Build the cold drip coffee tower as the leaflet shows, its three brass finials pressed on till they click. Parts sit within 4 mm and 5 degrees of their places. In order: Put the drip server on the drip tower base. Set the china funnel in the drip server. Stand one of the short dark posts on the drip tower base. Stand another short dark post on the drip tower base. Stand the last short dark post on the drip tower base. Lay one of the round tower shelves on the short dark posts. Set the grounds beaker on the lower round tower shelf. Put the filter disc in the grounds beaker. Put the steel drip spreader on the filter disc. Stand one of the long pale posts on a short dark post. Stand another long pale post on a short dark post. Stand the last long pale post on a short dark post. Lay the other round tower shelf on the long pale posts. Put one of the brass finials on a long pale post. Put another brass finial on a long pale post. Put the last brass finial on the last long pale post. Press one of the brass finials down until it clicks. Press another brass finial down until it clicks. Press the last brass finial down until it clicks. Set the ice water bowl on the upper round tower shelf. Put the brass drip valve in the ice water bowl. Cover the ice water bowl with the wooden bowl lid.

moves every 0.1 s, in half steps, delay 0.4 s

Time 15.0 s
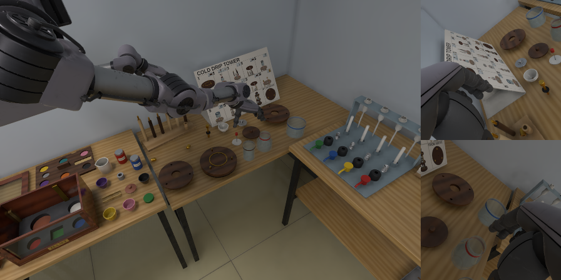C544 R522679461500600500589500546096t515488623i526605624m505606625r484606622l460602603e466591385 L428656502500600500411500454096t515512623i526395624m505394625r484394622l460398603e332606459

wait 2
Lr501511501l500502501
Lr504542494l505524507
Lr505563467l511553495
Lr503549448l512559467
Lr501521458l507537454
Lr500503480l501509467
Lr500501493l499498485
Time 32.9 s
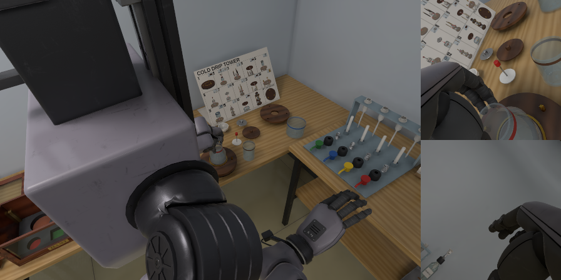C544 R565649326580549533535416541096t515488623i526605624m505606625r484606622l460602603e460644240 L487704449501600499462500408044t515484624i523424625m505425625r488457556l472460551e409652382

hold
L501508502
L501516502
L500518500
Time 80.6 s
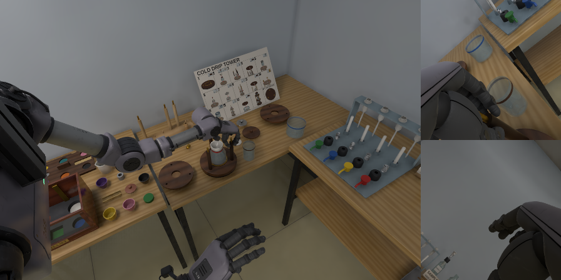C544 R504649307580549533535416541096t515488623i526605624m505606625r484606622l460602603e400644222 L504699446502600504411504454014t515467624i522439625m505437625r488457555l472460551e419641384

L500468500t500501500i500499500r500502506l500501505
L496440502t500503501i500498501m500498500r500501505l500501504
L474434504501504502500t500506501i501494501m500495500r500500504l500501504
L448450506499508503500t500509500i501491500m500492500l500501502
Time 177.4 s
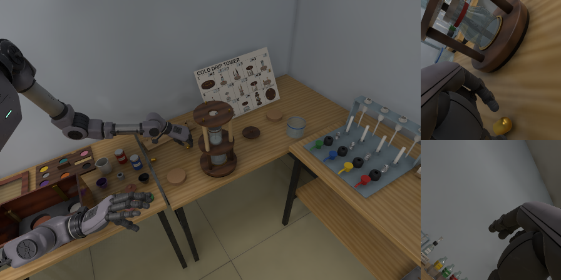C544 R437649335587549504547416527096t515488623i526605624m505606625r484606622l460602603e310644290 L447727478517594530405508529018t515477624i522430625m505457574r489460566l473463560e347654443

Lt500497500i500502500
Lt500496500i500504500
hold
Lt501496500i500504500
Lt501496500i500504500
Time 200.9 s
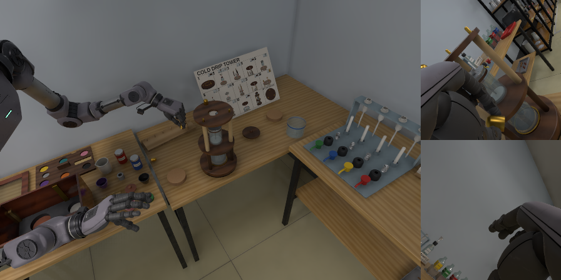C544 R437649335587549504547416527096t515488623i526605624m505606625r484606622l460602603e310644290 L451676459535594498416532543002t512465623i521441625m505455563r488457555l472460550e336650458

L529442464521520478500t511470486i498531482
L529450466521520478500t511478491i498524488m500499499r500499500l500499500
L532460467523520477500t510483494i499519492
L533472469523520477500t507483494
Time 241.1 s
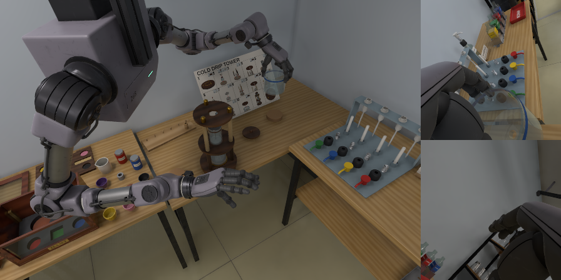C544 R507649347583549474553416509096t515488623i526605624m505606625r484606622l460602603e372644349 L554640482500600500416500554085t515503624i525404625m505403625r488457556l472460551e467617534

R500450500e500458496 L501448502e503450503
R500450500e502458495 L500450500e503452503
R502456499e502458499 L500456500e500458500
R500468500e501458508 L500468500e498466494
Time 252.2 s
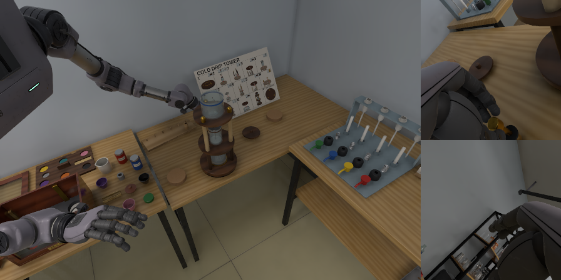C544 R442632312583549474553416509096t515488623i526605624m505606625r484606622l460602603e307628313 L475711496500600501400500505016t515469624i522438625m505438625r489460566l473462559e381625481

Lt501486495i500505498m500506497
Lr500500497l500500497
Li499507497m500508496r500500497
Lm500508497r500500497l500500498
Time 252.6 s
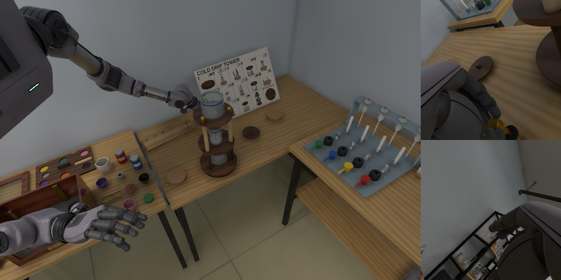C544 R442632312583549474553416509096t515488623i526605624m505606625r484606622l460602603e307628313 L475711496500600501400500505012t515468625i522441626m505441626r489460566l473462559e381624481

Lr500500497l500500498
Li499506498r500500497l500500498
L500494500
L501464502t502487496r500499497l500499498
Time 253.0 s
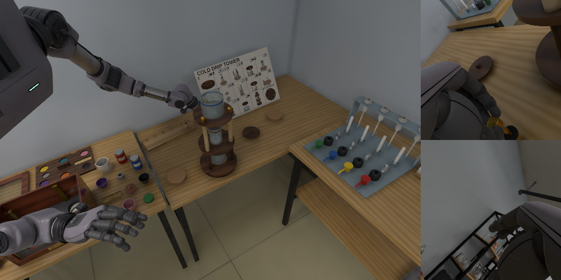C544 R441632312583549474553416509096t515488623i526605624m505606625r484606622l460602603e307628313 L475711496500600501400500505010t515466624i522441625m505441625r489460562l473462556e381625481

L502432499
L512410493
L523400482t501487496r500499499l500499499
L535400470498502501500
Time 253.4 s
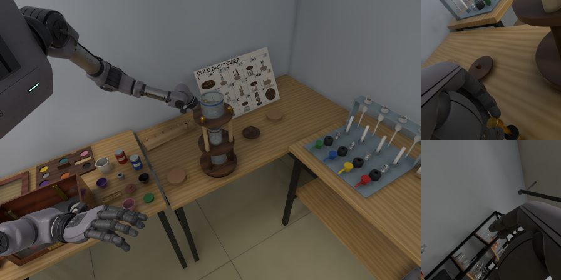C544 R442632312583549474553416509096t515488623i526605624m505606625r484606622l460602603e307628313 L475710496500600501400500505010t515466624i522441625m505442625r489460559l473462554e381624481

L544404465
L546408464500504500500
L544406465
L540404466500506500500
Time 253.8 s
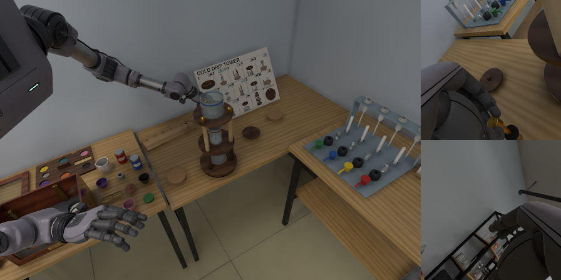C544 R441632312583549474553416509096t515488623i526605624m505606625r484606622l460602603e307628313 L478693494500600501400500505010t515466624i522441625m505442625r488458556l473461552e377616491

L536404466498510501500
L529402466498516501500
L526400468500520500500
L519396468500522500500
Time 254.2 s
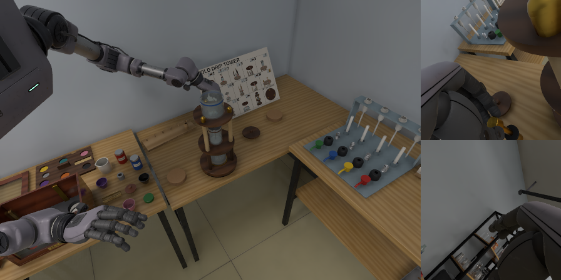C544 R441632312583549474553416509096t515488623i526605624m505606625r484606622l460602603e307628313 L487672486500600501400500507010t515466624i522441625m505442625r488458556l472461552e383610497

L516396470500526500500
L509408475500526500500
L507412475498526501500
L505412474498528501500
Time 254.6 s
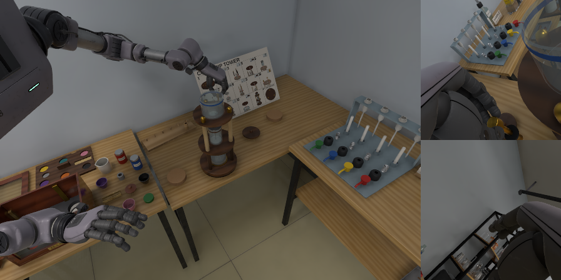C544 R441632312583549474553416509096t515488623i526605624m505606625r484606622l460602603e307628313 L494651479500600501402500517010t515466624i522441625m505442625r488458556l472461552e390600503

L500410470498530501500
L493406457500534500500
L487416447500534500500
L474448426498530501500
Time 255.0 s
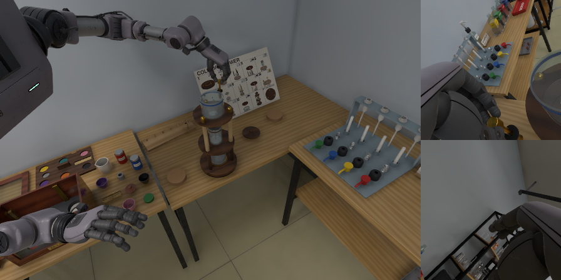C544 R441632312583549474553416509096t515488623i526605624m505606625r484606622l460602603e307628313 L496631473500600501407500536010t515466624i522441625m505442625r488458556l472461552e396581510

L464484418498524501500
L462506425500516500500
L471512445500510500500
L483510470
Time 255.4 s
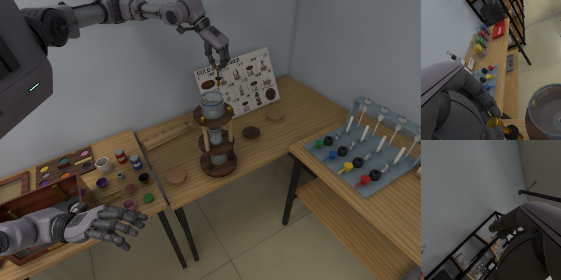C544 R442632312583549474553416509096t515488623i526605624m505606625r484606622l460602603e307628313 L495612464500600501418500557010t515466624i522441625m505442625r488458556l472461552e401570512

L494504490
hold
hold
hold
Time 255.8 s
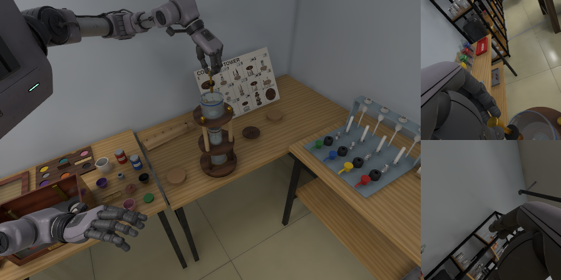C544 R441632312583549474553416509096t515488623i526605624m505606625r484606622l460602603e307628313 L488611449501600501426500567010t515466624i522441625m505442625r488458556l472461552e403584507

hold
L501518502501500497500
L500536500503500497500
L500546500
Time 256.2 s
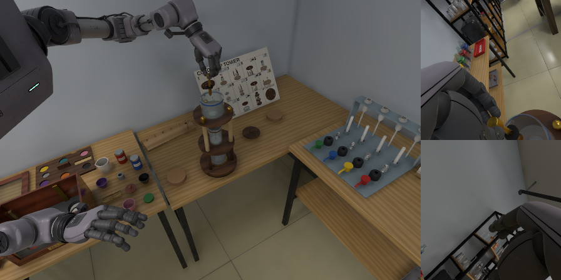C544 R441632312583549474553416509096t515488623i526605624m505606625r484606622l460602603e307628313 L487611448500600501426500567010t515466624i522441625m505442625r488458556l472461552e403586506

L502548499
L500548500
L500548500
L500542500
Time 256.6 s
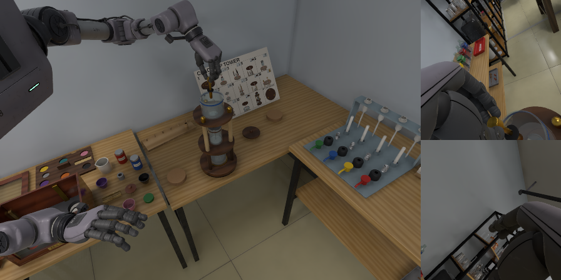C544 R441632312583549474553416509096t515488623i526605624m505606625r484606622l460602603e307628313 L487616448502600502426500567010t515466624i522441625m505442625r488458556l472461552e402588506

L500536500
L500528500t501488496m500508496r500499500l500499499
L500522500
L500510500
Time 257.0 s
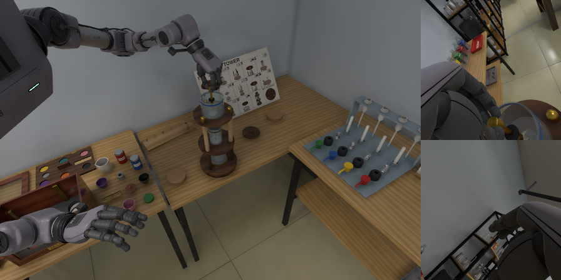C544 R441632312583549474553416509096t515488623i526605624m505606625r484606622l460602603e307628313 L487627448502600502426500567010t515466624i522441625m505442625r488458556l472461552e400598501

hold
L500500500
hold
L500502500
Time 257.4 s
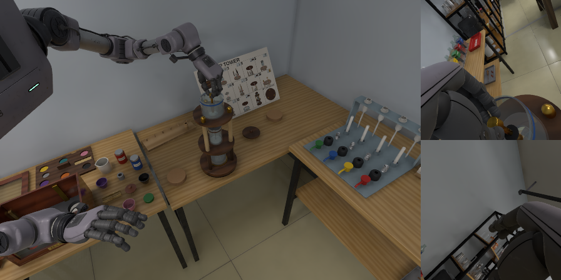C544 R441632312583549474553416509096t515488623i526605624m505606625r484606622l460602603e307628313 L487632448502600502426500567010t515466624i522441625m505442625r488457556l472460551e398604498

L500508500
L500516500
L500520500
L500520500
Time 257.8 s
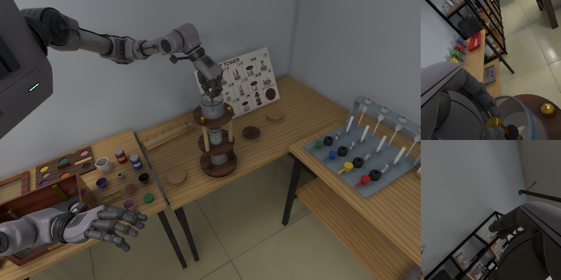C544 R441632312583549474553416509096t515488623i526605624m505606625r484606622l460602603e307628313 L487633448502600502426500567010t515466624i522441625m505442625r488457556l472460551e398604498

L500520500
L500518500t500491497i500504499m500506497
L498510501t500497499i500501500m500502499
L499504503t500501500i500499500m500499500
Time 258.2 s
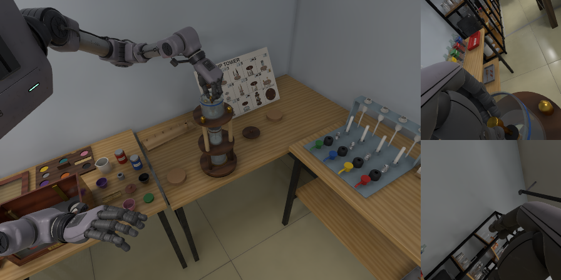C544 R441632312583549474553416509096t515488623i526605624m505606625r484606622l460602603e307628313 L487636448502600502426500567010t515466624i522441625m505442625r488457556l472460551e397607496

hold
L500494500i500499500m500499500
L500462500t500501500i500499500
L500430500i500499500m500499500
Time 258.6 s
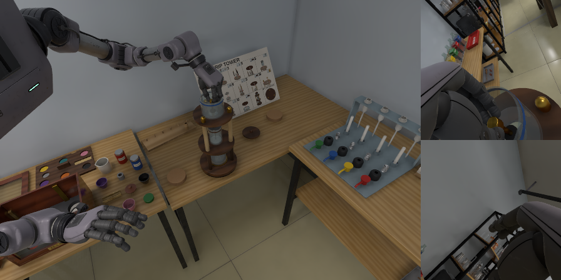C544 R441632312583549474553416509096t515488623i526605624m505606625r484606622l460602603e307628313 L487639448502600502426500567011t515467624i522441625m505441625r488457556l472460551e396609495

L501420502t500505500i500495500m500494500r500501502l500501502
L500434500t500508500i501491500m500490500r500502506l501502505
L500464500t500509500i501490500m500489500r500503507l501502506
L500486500m500493500r500502506l500501505
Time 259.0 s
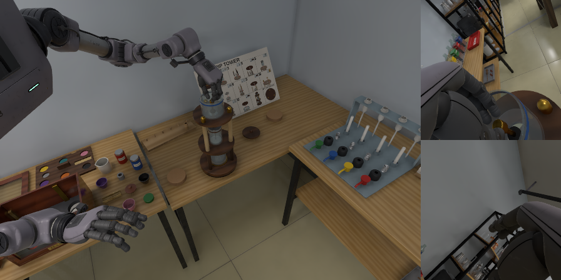C544 R441632312583549474553416509096t515488623i526605624m505606625r484606622l460602603e307628313 L487634448502600502426500567014t515468624i522439625m505440625r488457556l472460551e397606496

Lr500501504l500501504
hold
Lr500500502
hold
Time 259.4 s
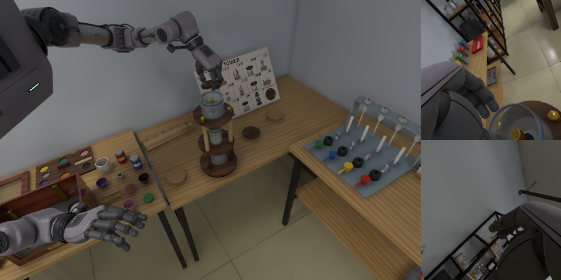C544 R442632312583549474553416509096t515488623i526605624m505606625r484606622l460602603e307628313 L487623448502600502426500567032t515477624i523430625m505429625r489460562l473462556e400595503

B503503500
B511509500
B521518500
B532527500
B540535499
L503498501 B545539499
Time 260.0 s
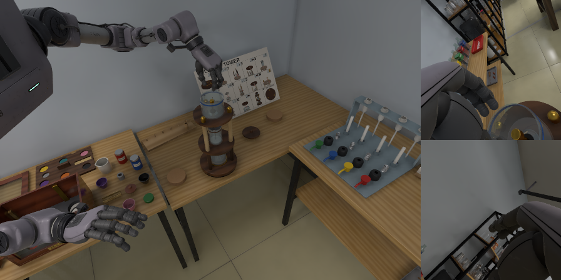C544 R442632312583550474553416509096t515488623i526605624m505606625r484606622l460602603e307628314 L487623448502600502426500567036t515479624i523428625m505428625r489460566l473463559e400594504

B545539499
B544538500
B540535500
B533529500
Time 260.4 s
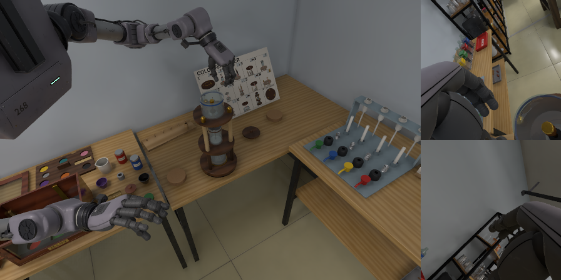C544 R456632320583549474553416509096t515488623i526605624m505606625r484606622l460602603e321628321 L501623456502600502426500567036t515479624i523428625m505428625r489460566l473463559e415594512

B523520500
B513511500
hold
hold
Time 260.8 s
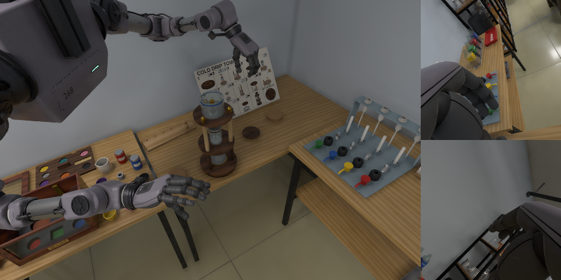C544 R478632332583549474553416509096t515488623i526605624m505606625r484606622l460602603e343628333 L524622468502600502426500568036t515479624i523428625m505428625r489460566l473463559e437594523

hold
hold
hold
hold
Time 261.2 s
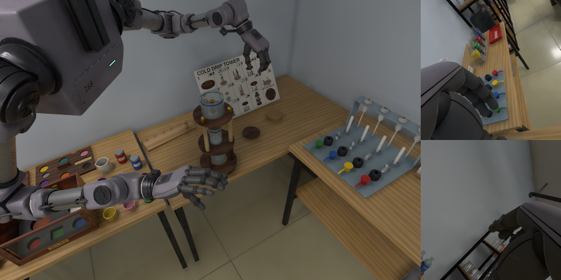C544 R486632336583549474553416509096t515488623i526605624m505606625r484606622l460602603e351628338 L532623472502600502426500568036t515479624i523428625m505428625r489460566l473463559e445594528

L499532509500496500500
L501566519500492500500
L501588523498490501500
L503596527500490500500
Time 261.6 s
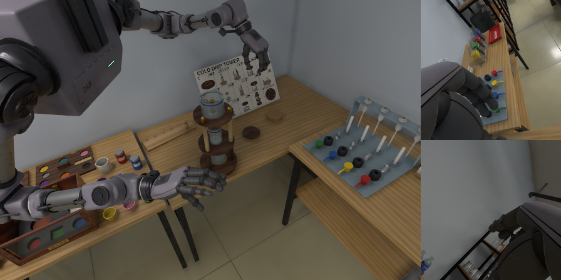C544 R486632336583549474553416509096t515488623i526605624m505606625r484606622l460602603e351628338 L531623472502600502426500568036t515479624i523428625m505428625r489460566l473463559e444594528

L503600529500490500500
L503604527500488500500
L501600528500488500500
L501600528500488500500
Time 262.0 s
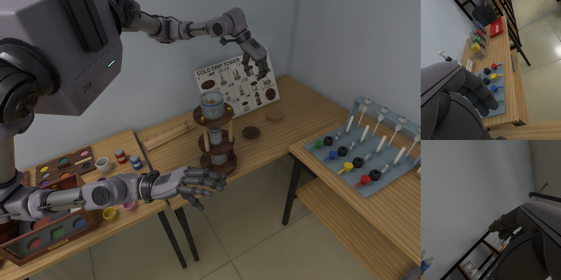C544 R486632336583549474553416509096t515488623i526605624m505606625r484606622l460602603e351628338 L531634475501600501423500564036t515479624i523428625m505427625r489460566l473463559e440600526

L501600530500488500500
L503602527500488500500
L503600527500490500500
L503600527500490500500
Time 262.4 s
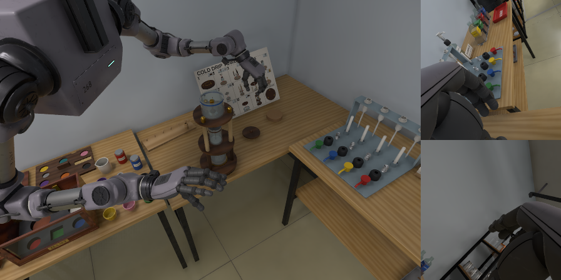C544 R486632336583549474553416509096t515488623i526605624m505606625r484606622l460602603e351628338 L532656481501600501418500557036t515479624i523428625m505427625r489460566l473463559e434612518

L503600529500488500500
L503600529502488499500
L503600529502488499500
L503596527499488498500
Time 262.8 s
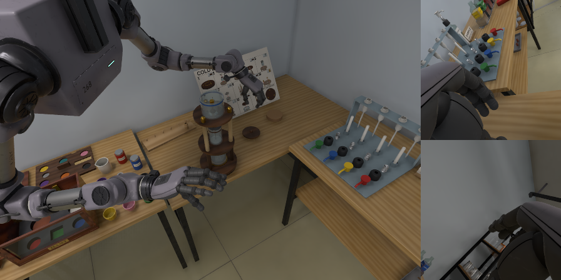C544 R486632336583549474553416509096t515488623i526605624m505606625r484606622l460602603e351628338 L532678487500600500414500551036t515479624i523428625m505427625r489460566l473463559e432622508

L502578521499490498500
L501558517
L502532510502496499500
hold
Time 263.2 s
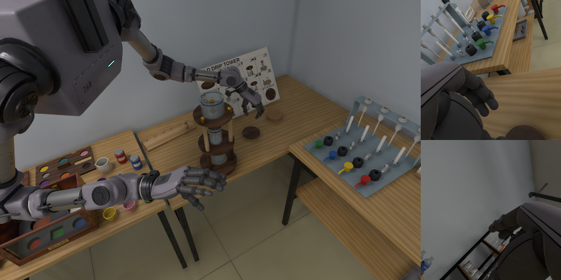C544 R486632336583549474553416509096t515488623i526605624m505606625r484606622l460602603e351628338 L533700494500600500410500543036t515479624i523428625m505427625r489460566l473463559e435628498

L500500500
hold
hold
hold
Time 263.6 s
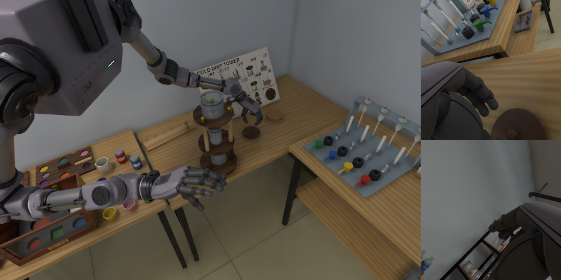C544 R486632336583549474553416509096t515488623i526605624m505606625r484606622l460602603e351628338 L533713497500600500408500538036t515479624i523428625m505427625r489460566l473463559e440629493

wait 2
L498500501
hold
L500500500
hold
L502512499t500497501i500502501m500504500
